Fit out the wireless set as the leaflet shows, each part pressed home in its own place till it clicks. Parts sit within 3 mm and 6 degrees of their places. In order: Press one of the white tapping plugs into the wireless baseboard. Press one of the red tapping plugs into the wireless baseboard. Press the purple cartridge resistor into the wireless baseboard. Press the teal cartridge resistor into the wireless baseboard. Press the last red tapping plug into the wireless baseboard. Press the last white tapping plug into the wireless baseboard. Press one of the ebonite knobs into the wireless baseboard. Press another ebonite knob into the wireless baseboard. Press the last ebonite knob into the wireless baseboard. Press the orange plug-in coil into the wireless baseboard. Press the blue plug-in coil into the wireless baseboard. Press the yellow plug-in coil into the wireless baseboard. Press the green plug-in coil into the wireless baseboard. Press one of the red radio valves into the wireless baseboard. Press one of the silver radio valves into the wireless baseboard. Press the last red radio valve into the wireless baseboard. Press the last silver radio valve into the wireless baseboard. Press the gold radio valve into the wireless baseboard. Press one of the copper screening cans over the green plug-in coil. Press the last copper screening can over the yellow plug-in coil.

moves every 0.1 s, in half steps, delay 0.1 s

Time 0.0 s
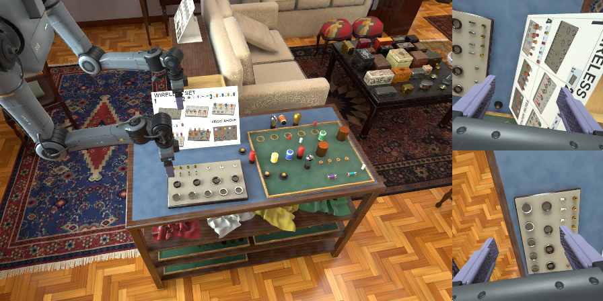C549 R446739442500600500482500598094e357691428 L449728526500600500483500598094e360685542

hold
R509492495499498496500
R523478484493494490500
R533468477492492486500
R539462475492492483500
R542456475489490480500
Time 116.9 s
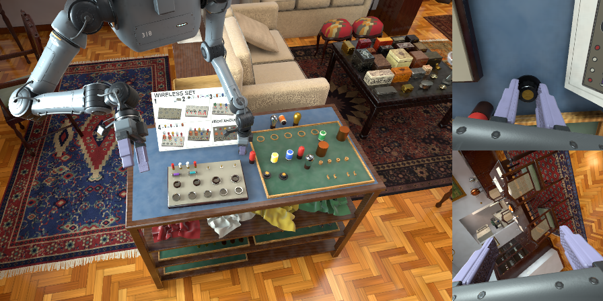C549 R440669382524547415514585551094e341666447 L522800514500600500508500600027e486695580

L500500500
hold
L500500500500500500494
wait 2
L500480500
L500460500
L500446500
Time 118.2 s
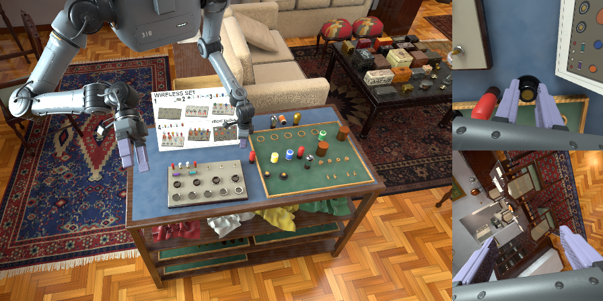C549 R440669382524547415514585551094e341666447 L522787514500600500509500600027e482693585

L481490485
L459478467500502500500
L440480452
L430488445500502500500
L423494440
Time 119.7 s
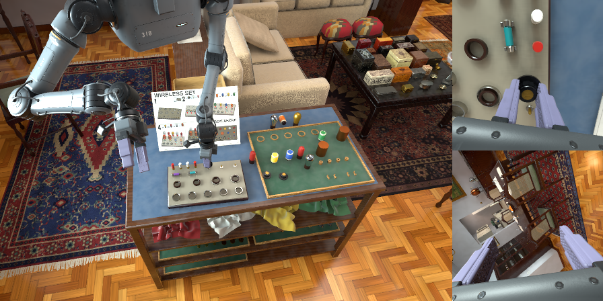C549 R440668382524547415514585551094e341665446 L480786482499600500513500599027e489698566

hold
hold
L500506500
L503510500
L503514500
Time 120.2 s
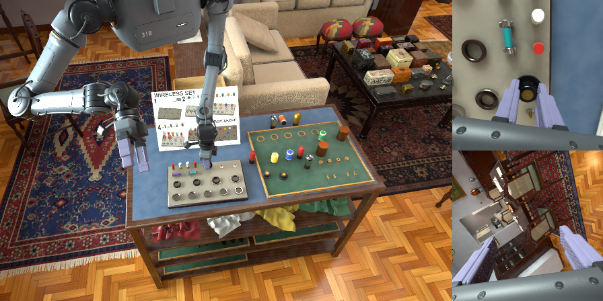C549 R440669382524547415514585551094e341665447 L480788482499600499513501599027e488698565

L500516500
L500518500
L500518500
L500516500
L500514500
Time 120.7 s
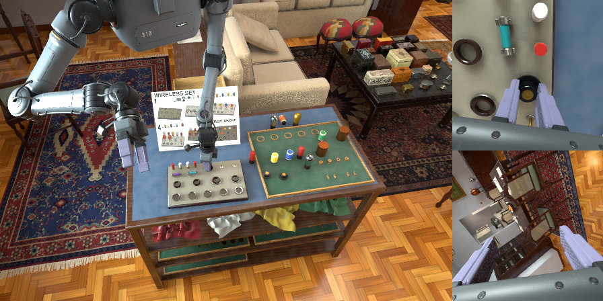C549 R440669382524547415514585551094e341665447 L480793482499600500513501599027e487698563

hold
L500512500
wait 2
L500504500
L500498500
L500498500500500500500
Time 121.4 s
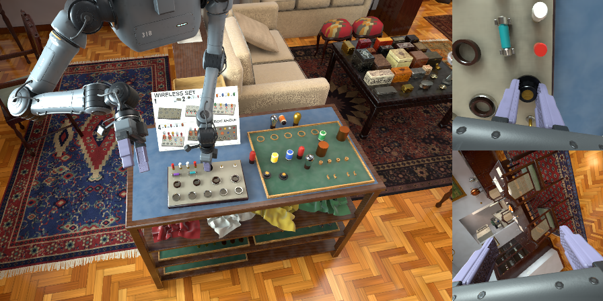C549 R440669382524547415514585551094e341665446 L480793482499600500513500599027e487698563

hold
hold
L500498500500500500514
L500498500500500500513
hold
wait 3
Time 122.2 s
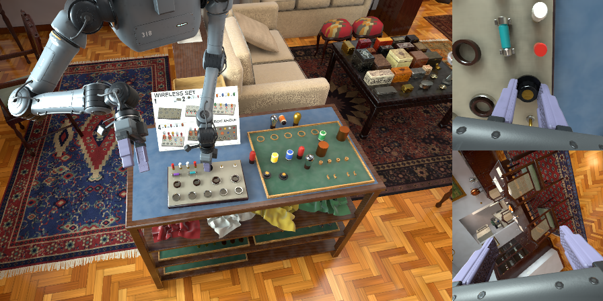C549 R440669382524547415514585551094e341665447 L480793482499600500513500599039e487698563

L500500500
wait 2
L507476499
L521456499500498500500
L554464496500492500500
L584484493500488500500
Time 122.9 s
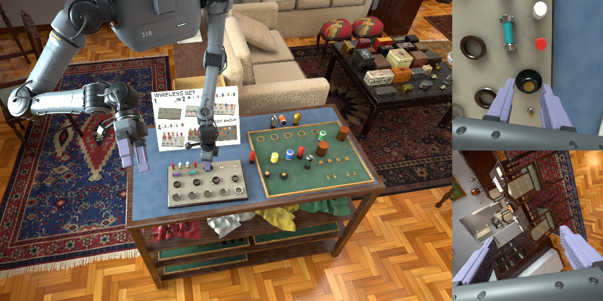C549 R440668382524547415514585551094e341665447 L482787482499600500513500599040e488698565

L598496491501488499500
L599500490501488499500
L598500488500488500500
L598502491500488500500
L599502493500488500500
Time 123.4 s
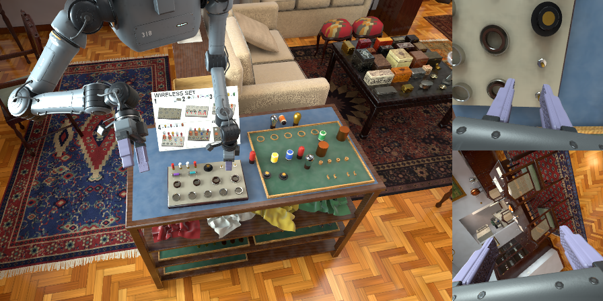C549 R440668382524547415514585551094e341665447 L507786479500600500501500600040e490699562

L598502491500488500500
L598502491499488499500
L595502491500488497500
L591502492501488499500
L582504492500490500500
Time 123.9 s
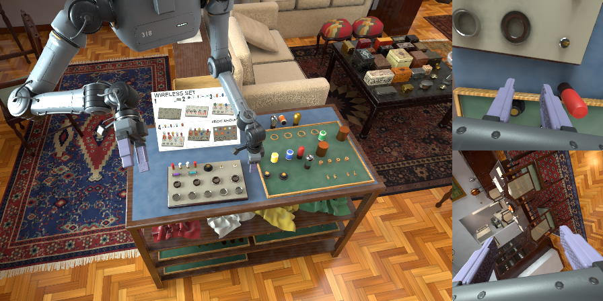C549 R440669382524547415514585551094e341665447 L534786476500600500490500599040e495699552

L565512494500492500500
L547518498500494500500
L526520498
L507520499
hold
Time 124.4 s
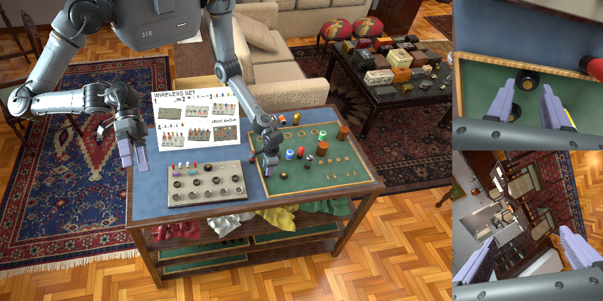C549 R440668382524547415514585551094e341665446 L550790475499600500483500599040e503697543

L500504500
hold
L500500500
L500500500
L500512500501498499500
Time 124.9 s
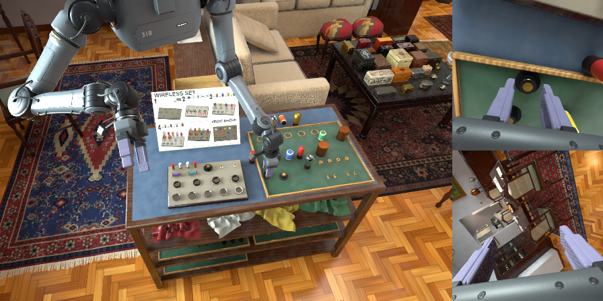C549 R440669382524547415514585551094e341665447 L550792475500600500483500599040e504697542

L500526500500498497500
L500526500
L499520501
L500510500
hold
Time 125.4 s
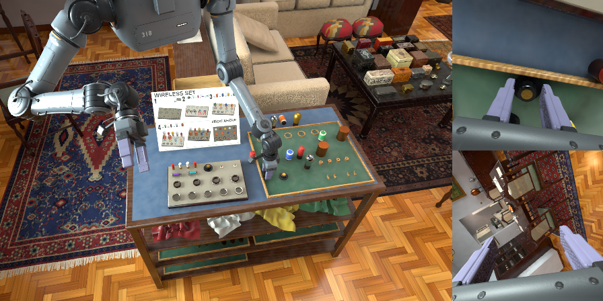C549 R440669382524547415514585551094e341665447 L550797475501600500482500598040e505696540

hold
hold
L500500500500500500494
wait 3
L500500500500500500494
hold
L500500500500500500494
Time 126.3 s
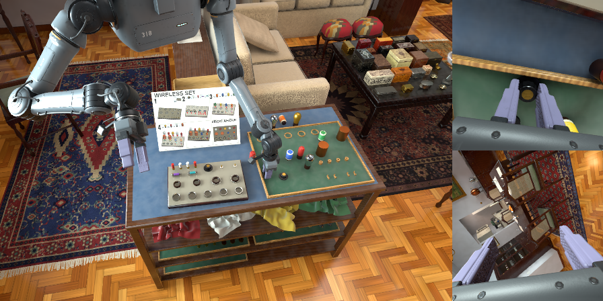C549 R440669382524547415514585551094e341665447 L550797475501600500482500598027e505696540

hold
L500500500500500500494
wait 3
L500480500e499504514
L500460500
L500446500
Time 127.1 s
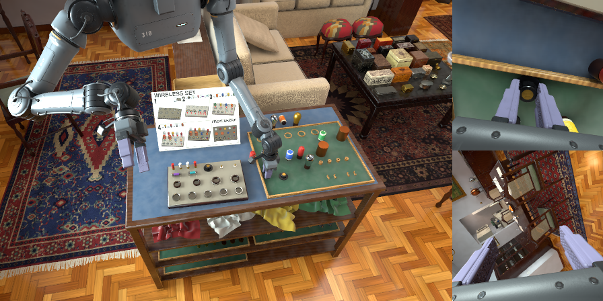C549 R440668382524547415514585551094e341666447 L550795475501600500482500598026e505697541

L500442500
L500462500
hold
hold
L500500500
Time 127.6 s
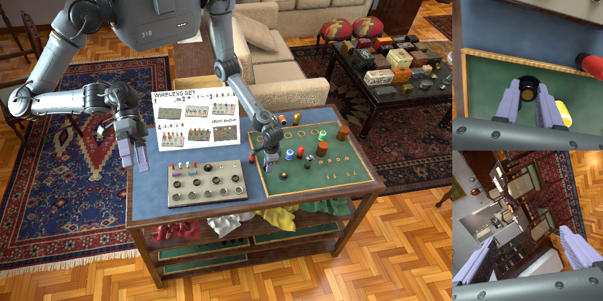C549 R440669382524547415514585551094e341666447 L550785475501600500482500598026e502698546

L496498501
L474490505
L450482508500502500500
L423486511
L409492513500502500500
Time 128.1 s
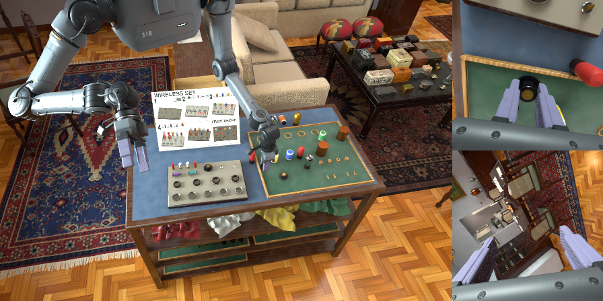C549 R440668382524547415514585551094e341666447 L544782476501600500483500599026e499698549

L400498516
L400502516500504500500
L402504515
L402504515501502501500
L407506515501502501500
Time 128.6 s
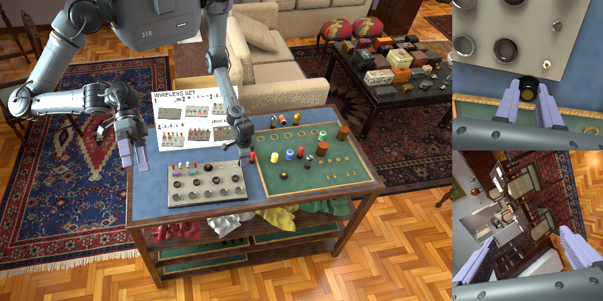C549 R440669382524547415514585551094e341666447 L518782480501600500485501599026e490699562

L417508514500502500500
L434512512500502500500
L447514508500502500500e501500510
L470518503
L490520501
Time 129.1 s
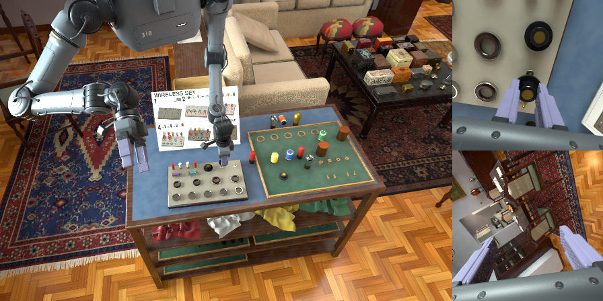C549 R440669382524547415514585551094e341666447 L496785484501600500487500599026e489698568

L499512499
hold
hold
L503504500
L503510500
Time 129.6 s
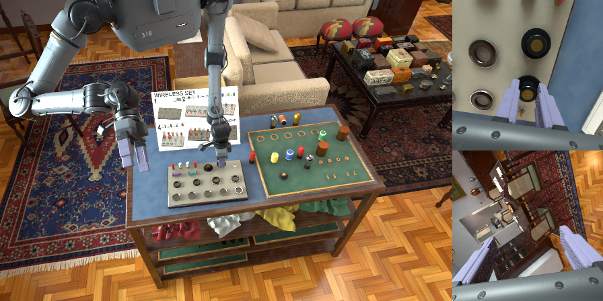C549 R440669382524547415514585551094e341666447 L496787484501600500487500599026e488698567

L500514500
L500516500
L500518500
L500518500
L500516500
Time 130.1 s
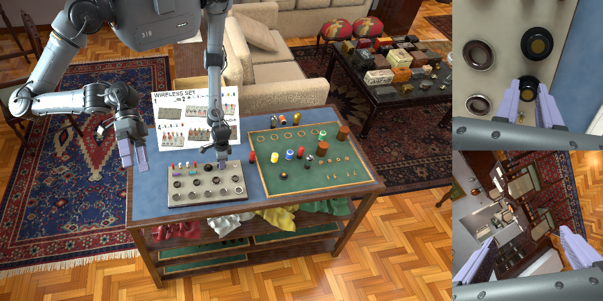C549 R440669382524547415514585551094e341666447 L496792484501600500487500599026e487698565

L500514500
hold
L500510500
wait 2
L500504500
L500498500
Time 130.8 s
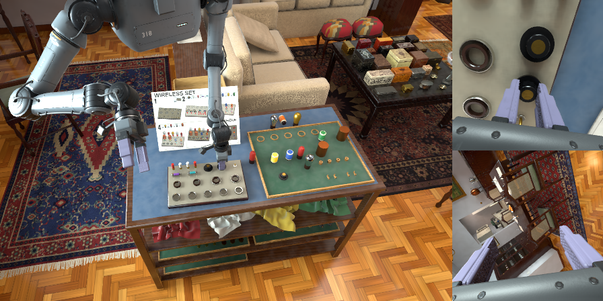C549 R440669382524547415514585551094e341666447 L496793484501600500487500599026e487698565

hold
hold
L500496500
hold
L500496500500500500515
L500496500500500500513
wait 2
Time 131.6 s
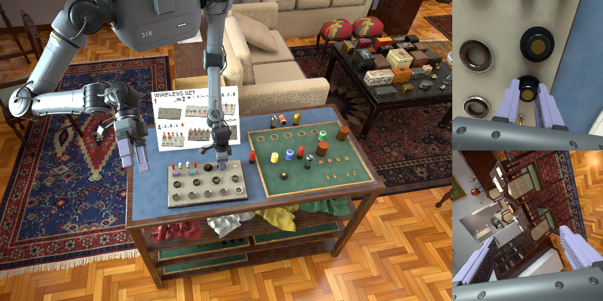C549 R440668382524547415514585551094e341666447 L496792484501600500487500599033e487698565

hold
hold
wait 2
L507472499
L519446496
L551450494
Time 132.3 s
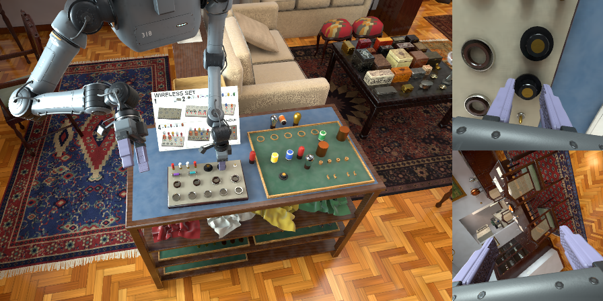C549 R440669382524547415514585551094e341666447 L496790484501600500487500599039e487698566

L583466489500498500500
L600480484
L603494484
L604504486501498501500
L604506486
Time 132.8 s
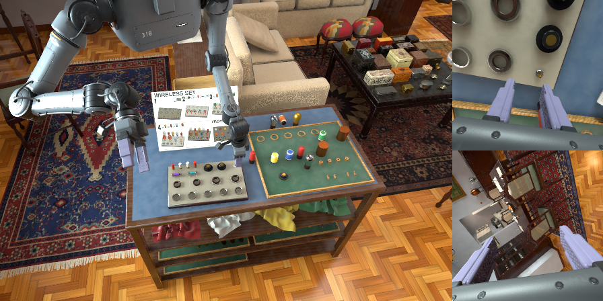C549 R440669382524547415514585551094e341666447 L518781481501600500486500599039e490699562

L603508484
L602510487499498499500
L602512487
L602512487500498500500
L597512487
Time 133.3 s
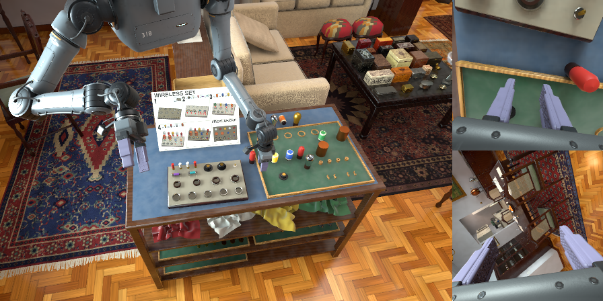C549 R440669382524547415514585551094e341666447 L546784476500600500484500599039e500698548

L588514487
L573516490500498500500
L557516494
L531520496
L511522500
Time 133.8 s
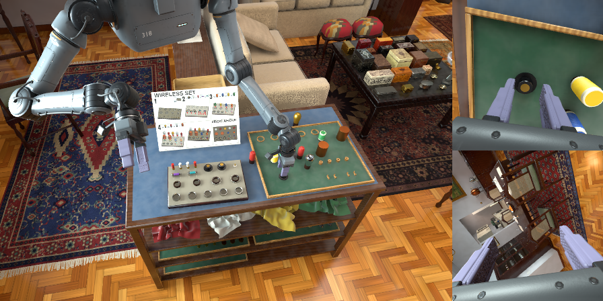C549 R440668382524547415514585551094e341666447 L568788473500600500483500599039e515693534

L500514500
hold
hold
hold
L500514500
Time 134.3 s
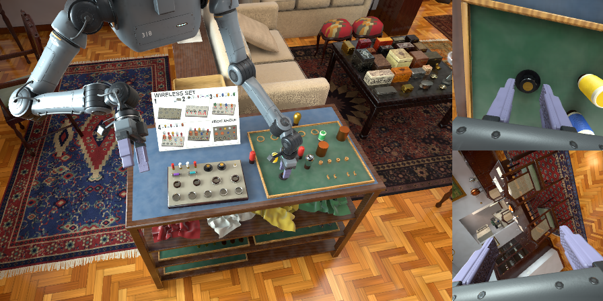C549 R440669382524547415514585551094e341666447 L570791473500600500483500599039e518692532

L500526500
L500526500
L500520500
L501512501
hold
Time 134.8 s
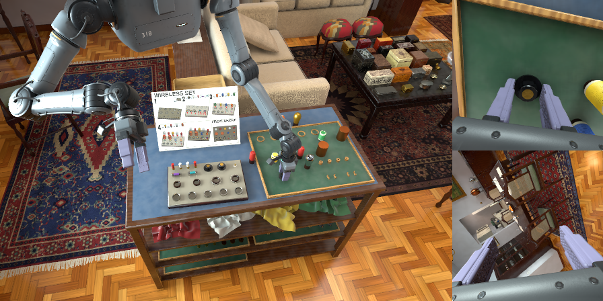C549 R440669382524547415514585551094e341666447 L569797473500600500483500599039e520690529

hold
hold
L500500500500500500494
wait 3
L500500500500500500494
hold
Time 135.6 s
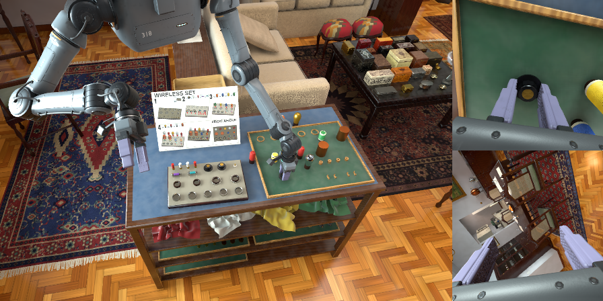C549 R440669382524547415514585551094e341666447 L570797473500600500483500599033e521689528

L500500500500500500494
hold
hold
hold
L500482500500500500494
L500460500e479518533
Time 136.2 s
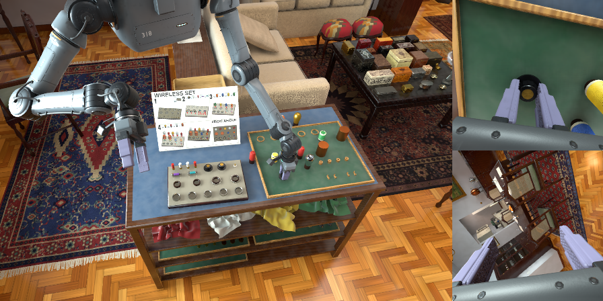C549 R440669382524547415514585551094e341666447 L570797473500600500483500599027e520690530

L499444501e476520539
L500442500
L499462499
L499486499
hold
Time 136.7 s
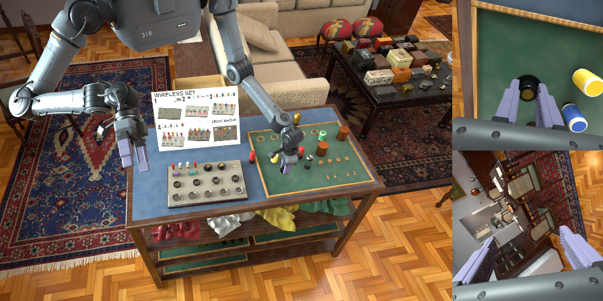C549 R440669382524547415514585551094e341666447 L570785473500600500483500599026e515694536

hold
L473490506
L443482512
L414488519500502500500
L404492520
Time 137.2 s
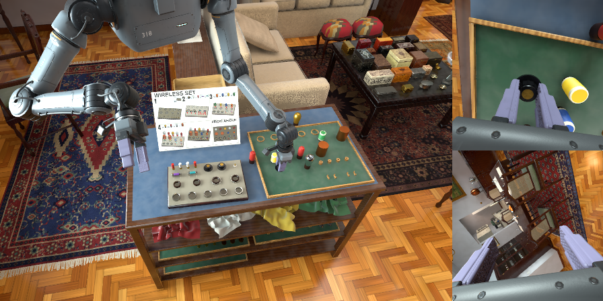C549 R440669382524547415514585551094e341666447 L561782475500600500483500599026e510696540

L397498521500502500500
L396502523
L394504524501504501500
L397504521
L403506519499502501500
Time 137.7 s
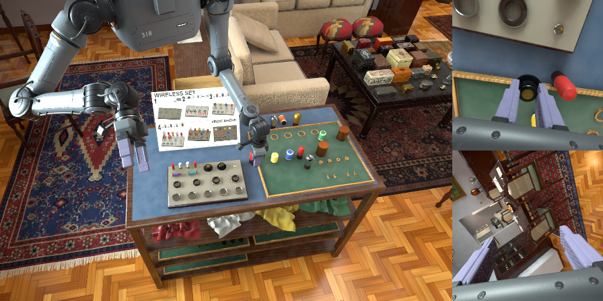C549 R440669382524547415514585551094e341666447 L533782481500600500486500599026e494699556

L411508519
L426512517500502500500
L443514512
L467518506
L487522504
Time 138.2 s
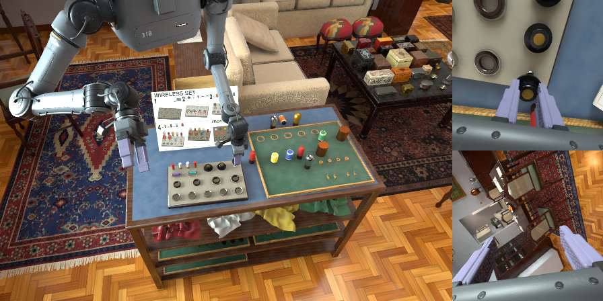C549 R440669382524547415514585551094e341666447 L513785486500600500487500599026e488698567

hold
L500504500
L500500500
hold
L500500500
L500506500
L500514500
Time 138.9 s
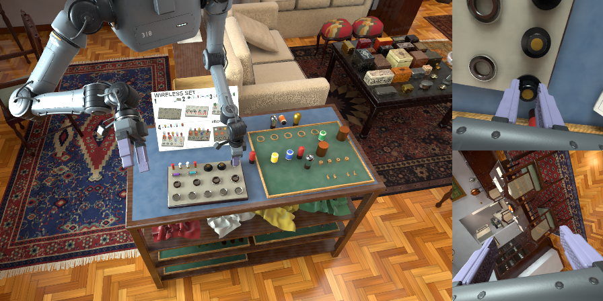C549 R440669382524547415514585551094e341666447 L512787486500600500487500599026e487698566

L501516499
L500514500e507500496
L501514501
L501516501
L500516500
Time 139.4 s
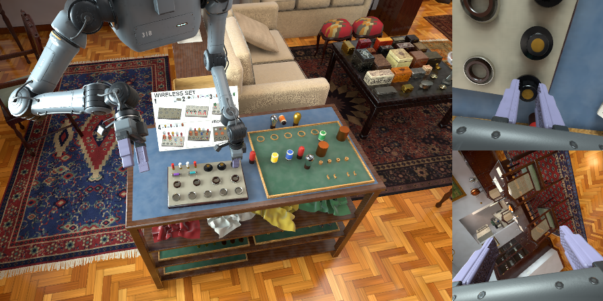C549 R440669382524547415514585551094e341666447 L512791486500600500487500599026e488698565

L500514500
hold
hold
hold
L500504500
L500498500
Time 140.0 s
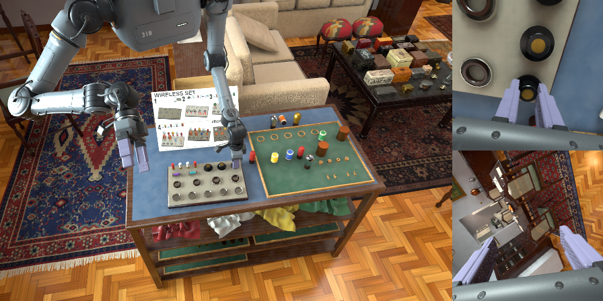C549 R440669382524547415514585551094e341665446 L512793486500600500487500599026e488698564

hold
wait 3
L500498500500500500514
hold
hold
hold
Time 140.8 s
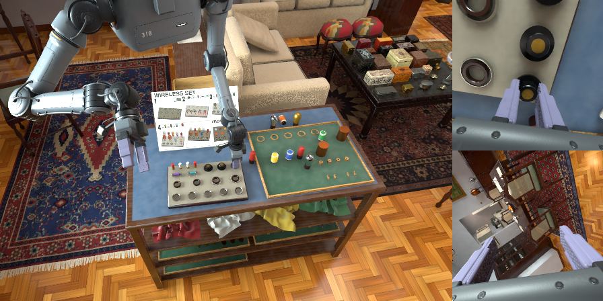C549 R440669382524547415514585551094e341666447 L512793486500600500487500599029e488698564

hold
hold
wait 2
L500466500
L500432500
L500408500
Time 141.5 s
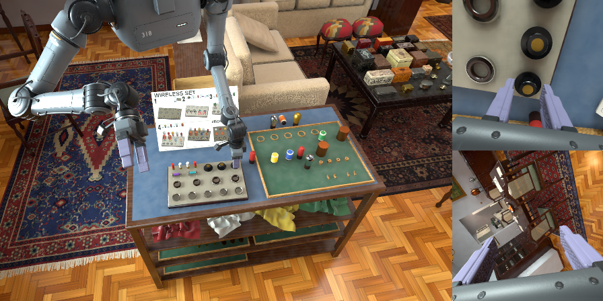C549 R440668382524547415514585551094e341666447 L512787486500600500487500599040e488698566

L500396500
L500392500
L500392500
L500390500
L500390500
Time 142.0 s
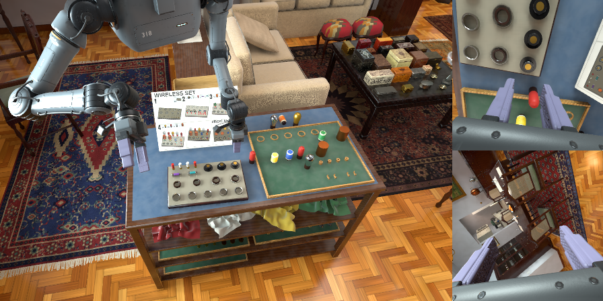C549 R440669382524547415514585551094e341666447 L512759486500600499487501599040e491697574

L500396500e518500499
L500404500
L500416500
L500434500
L500464500
